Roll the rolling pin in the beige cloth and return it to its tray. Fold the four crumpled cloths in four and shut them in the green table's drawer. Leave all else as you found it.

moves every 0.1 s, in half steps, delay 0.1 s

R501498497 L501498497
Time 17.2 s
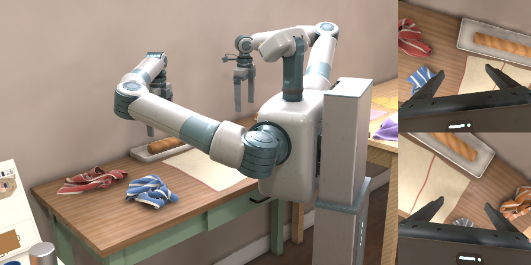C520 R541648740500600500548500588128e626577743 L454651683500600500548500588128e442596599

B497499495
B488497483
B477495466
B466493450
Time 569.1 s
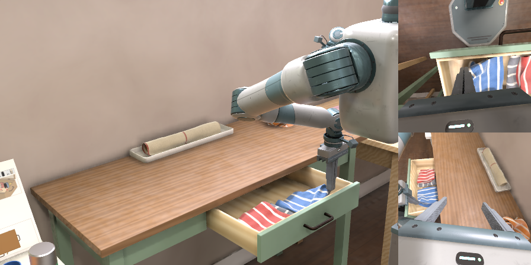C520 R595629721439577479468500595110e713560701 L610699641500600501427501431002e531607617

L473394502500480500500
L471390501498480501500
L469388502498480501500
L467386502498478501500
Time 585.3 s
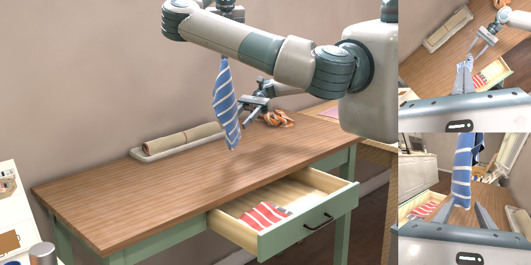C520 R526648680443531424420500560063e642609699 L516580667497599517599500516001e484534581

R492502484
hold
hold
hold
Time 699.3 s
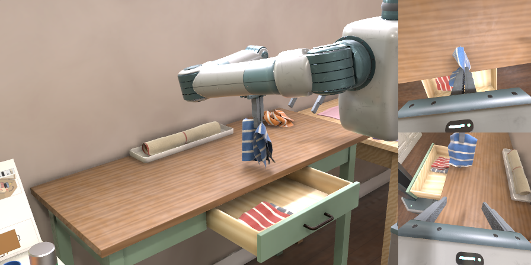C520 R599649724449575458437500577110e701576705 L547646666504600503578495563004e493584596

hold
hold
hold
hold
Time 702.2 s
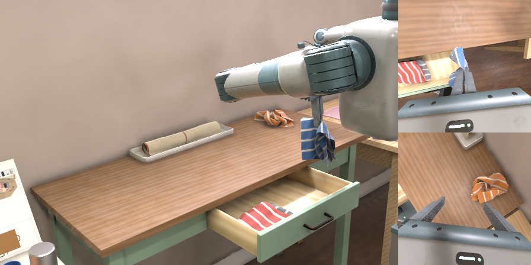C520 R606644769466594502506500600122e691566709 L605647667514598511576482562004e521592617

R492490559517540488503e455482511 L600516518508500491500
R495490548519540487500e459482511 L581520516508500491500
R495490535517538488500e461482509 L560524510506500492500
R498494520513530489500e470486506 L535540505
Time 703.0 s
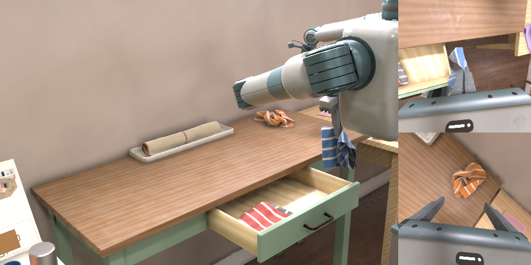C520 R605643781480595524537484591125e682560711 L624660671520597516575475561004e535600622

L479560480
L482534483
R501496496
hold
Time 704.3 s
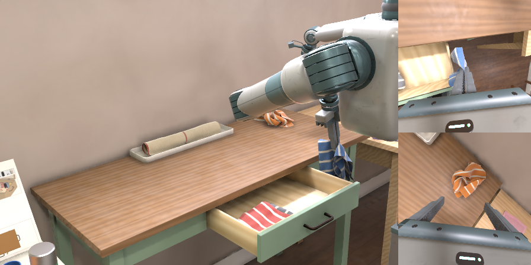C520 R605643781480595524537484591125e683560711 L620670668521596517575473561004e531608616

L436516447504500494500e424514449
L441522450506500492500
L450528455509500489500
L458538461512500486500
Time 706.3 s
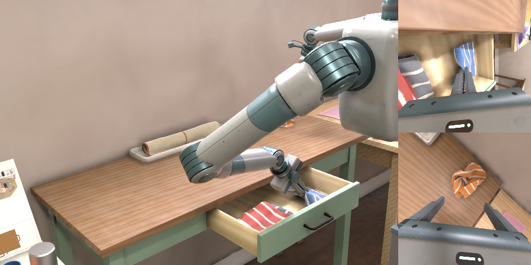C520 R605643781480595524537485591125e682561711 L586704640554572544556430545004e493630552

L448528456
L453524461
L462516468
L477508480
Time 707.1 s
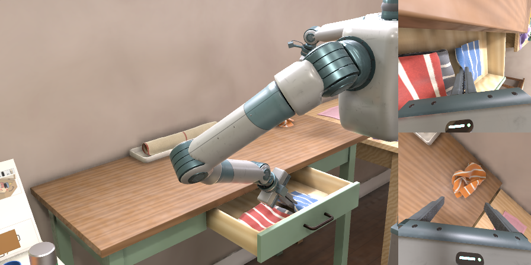C520 R605643781480595524537484591125e682560711 L575710631554571545555429545004e487625543

L499498496500502500519
L498496494
L496492495
L492488488
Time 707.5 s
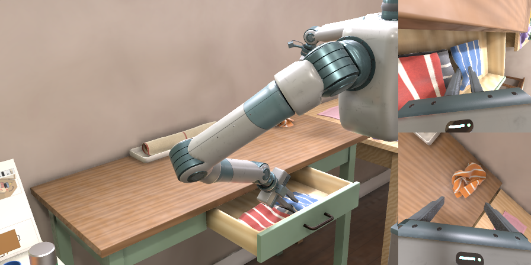C520 R605643781480595524537484591125e682560711 L574710631555571544555430545023e487624544

L486482483
L477476476
L472468471500500500503
L470462474
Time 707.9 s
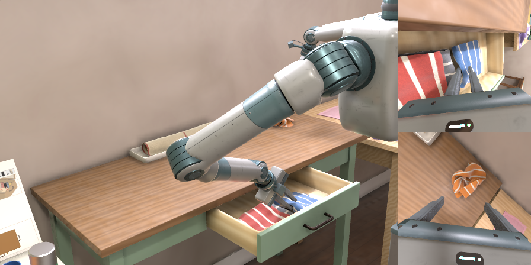C520 R605643781480595524537485591125e682560711 L572707629555571544555430545023e485622542

L474458479500500500504
L480456490494500508500
L486456496485500518505
L491452505479500526500e492474551
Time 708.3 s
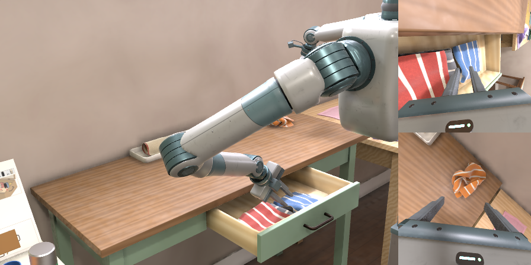C520 R605643781480595524537484591125e682560711 L568701626553573543556431546035e481617538

L493448511476500529503e493468574
L495444516476500531500e496462592
L497440522476500531504
L500434527476502531500
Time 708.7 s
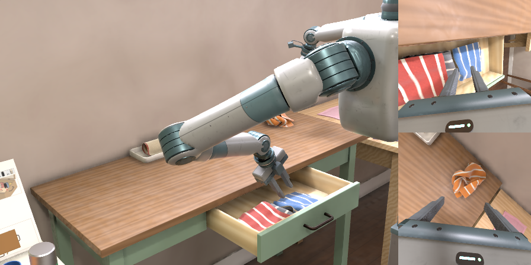C520 R605643781480595524537484591125e682561711 L567693628541585533566447554042e480613547

L505428534476502531504
L509422541476502531500
L514418548476500531505
L518414555476500529500e551418656
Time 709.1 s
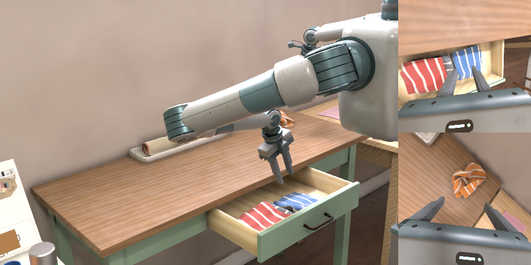C520 R605643781480595524537484591125e682560711 L567681634526594521573467559051e482605566

L519414557476500529500
L516434543
L509462522491500511500
hold
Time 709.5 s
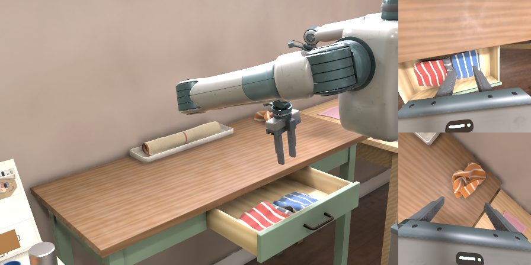C520 R605643781480595524537485591125e682561711 L570669643512599509577485562051e490592590

hold
hold
hold
hold
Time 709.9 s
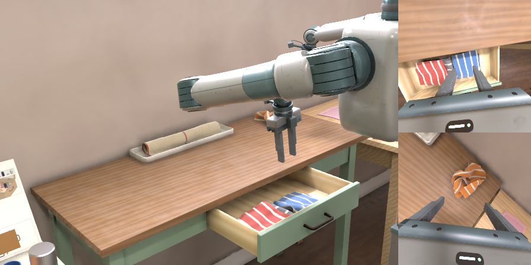C520 R604643781480595524537484591125e682560711 L570668643511599509577486562051e491591592

hold
L501500497
L499500498
hold
hold
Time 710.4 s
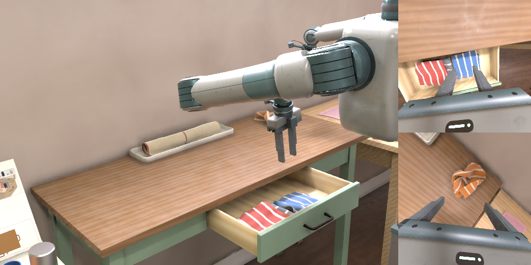C520 R605643781480595524537485591125e683561711 L570668643511599509577486562051e491591592

hold
R501506496498502501494 L487492494499500503500
R500518494499502503480 L470484491
R499534492497504505500 L447472486497500505500
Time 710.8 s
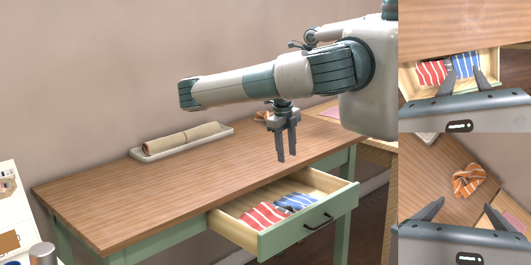C520 R605643781480595524538485591108e682561711 L569668643511599508577486562051e491591592

R497546490496506508487 L429464483496500506497
R497554490495508510500 L418460481496500506500
R497556490495508510487 L412458481494500506500
R499558490495508510500 L412456481494500506500
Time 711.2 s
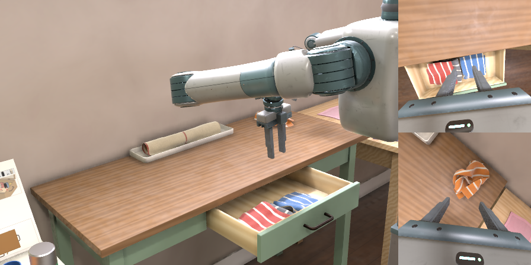C520 R604651780477595522541489590079e683564711 L558663641508599506577490562048e486586587

R499556490495508510487 L412456481494500508500e462450456
R499558490495508510500 L411456479494500508500e467450458
R499558490495508510487 L411456479494500508500e469450457
R497558490496506512500 L411456479494500508500
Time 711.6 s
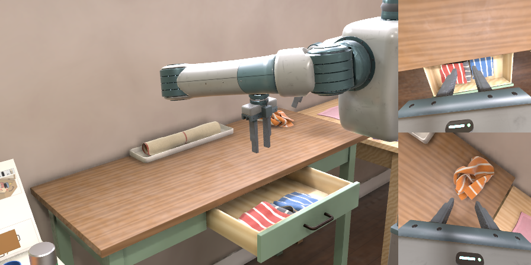C520 R604661779473594520546494589054e683570710 L544656638504600503578495563048e480578579

R499556490495506510493 L413458480
R498548492497506509500 L426464480496500506500
R498536492498506507500e487522500 L441472486
R498522494 L465482488497500503500
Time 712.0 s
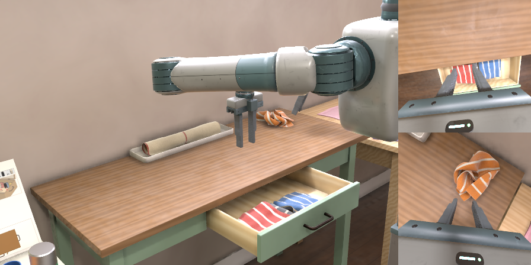C520 R604670778469593519549499587046e683576710 L531650635501600501578499563048e475571571

L481490494
hold
hold
R501496496
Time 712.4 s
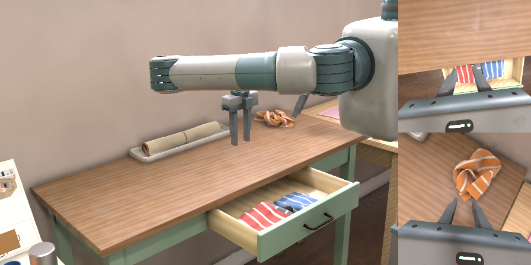C520 R604673778468593519550500587046e683577710 L528648634500600500578500563048e474570569

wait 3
R499494496 L499498496
hold
hold
L501498496
L501498496
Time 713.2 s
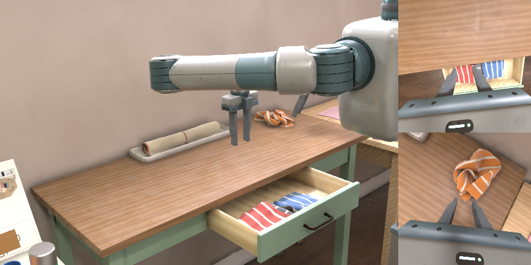C520 R604672778468593519550500587046e683577710 L527648634500600500578500563048e474569569

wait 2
R497504499500502500500
R492514501500506500500
R487530504500510500500
R482540508500514500500
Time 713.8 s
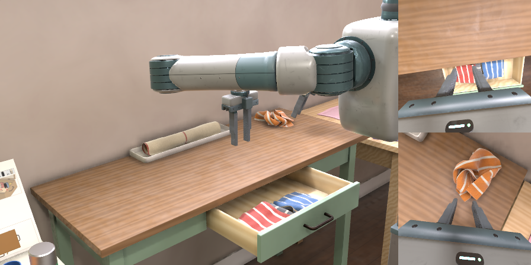C520 R603674778468593519552500586046e682577710 L527648634500600500578500563048e474569569

R480548511500518500500
R480548511500518500500
R482542508500516500500
R487530506502512499500
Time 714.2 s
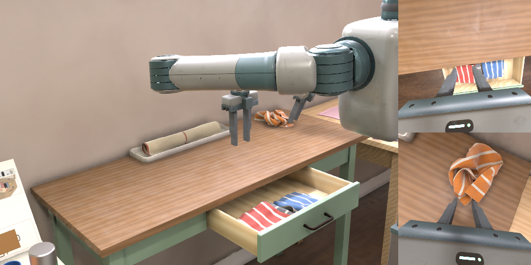C520 R600682780470593521559501581046e676582710 L527648634500600500578500563048e474569569

R492518502502508499500
hold
hold
hold
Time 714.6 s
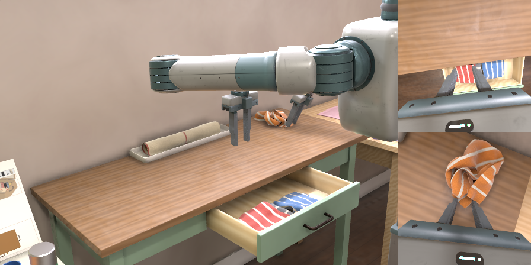C520 R598685781471593523563500578046e672585710 L527648634500600500578500563048e474569569

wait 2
R499498498
hold
R499500498
R499500496
R499502496
R499502496500500500492
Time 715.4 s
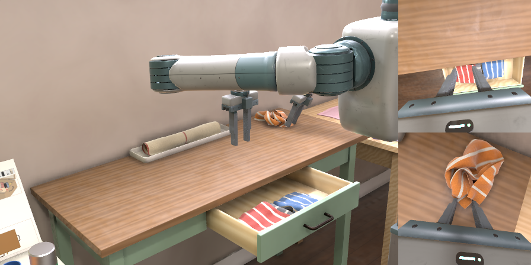C520 R598686781471593523563500578046e671585710 L527648634500600500578500563048e474569569

hold
R499500498
R499502498
R497502499500500500492
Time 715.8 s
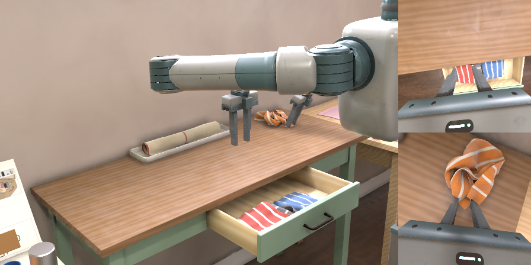C520 R598686781471593523563500578038e671586709 L527648634500600500578500563048e474569569

hold
hold
R499500496
R499502496500500500493
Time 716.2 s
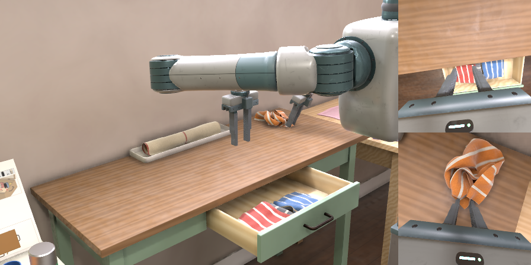C520 R598686781471593523563500578030e670586709 L528648634500600500578500563048e474569569

hold
hold
R499500496
R499500496501500502492
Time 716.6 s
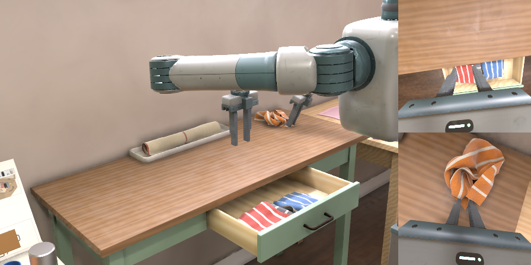C520 R598686781471593523563500578023e670586709 L527648634500600500578500563048e474570569

hold
R497502497501500502493
hold
R496500495500500500495
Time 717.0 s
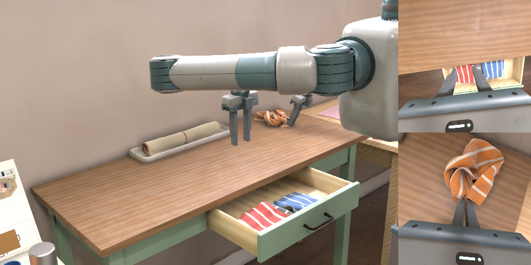C520 R598686782471593524563500578007e671586709 L528648634500600500578500563048e474570569

hold
hold
hold
hold
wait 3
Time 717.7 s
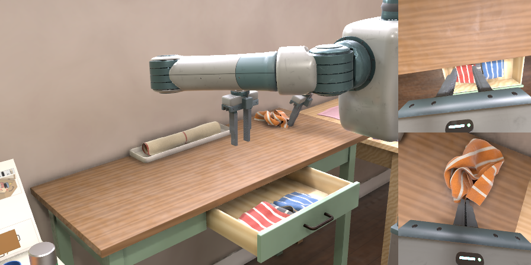C520 R598686782471593524563500578002e671586709 L527648634500600500578500563048e474569569

R508494485500502500500 L494498496500502500500
R520486470497504499500 L489498493500506500500
R534476451497508497500 L480498492500512500500
R545464437494512496500 L475498487500518500500
R545462426494514494500 L470498487502520499500
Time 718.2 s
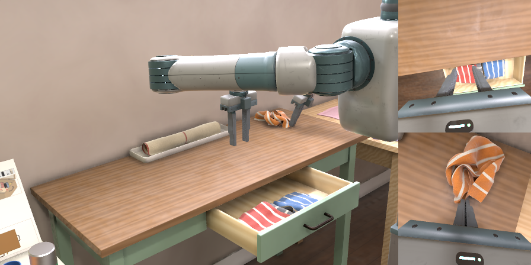C520 R600685778472593523564500576002e675584710 L526648634500600499580500561048e473569568

R541464421494514494500 L468500485502520499500
R531472420491518492500e537464498 L466500486502520499500
R522478419491522492500 L466502486500522500500
R512484416489528493500 L464502487500522500500
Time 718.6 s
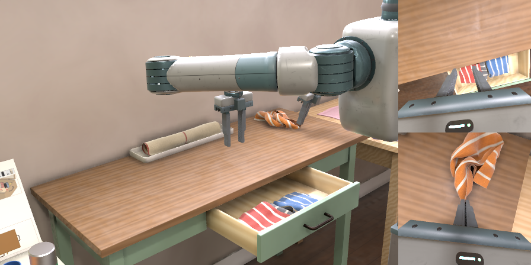C520 R607680767477595523571500571002e686577709 L521648632500600500586500551048e472569563

R509486411489532493500 L462504487501522502500
R500488405489536493500 L460506486501522502500
R495488403490536495500 L461506483501522502500
R488490401490536495500 L461508483500522500500
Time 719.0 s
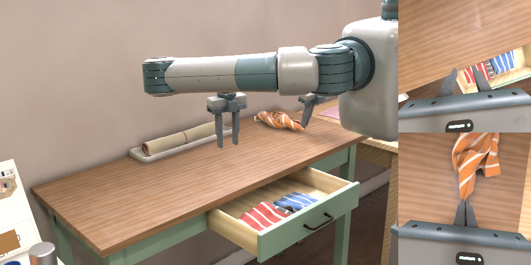C520 R609678753484596521581501558002e690573709 L515649630500600500592500540048e470569559

R483492403490536495500 L461508485500520500500
R475494405489536493500e461500509 L465508488500520500500
R470496409490534495500e451502510 L467506490500520500500
R463498413491530497500e451500510 L470504491500518500500
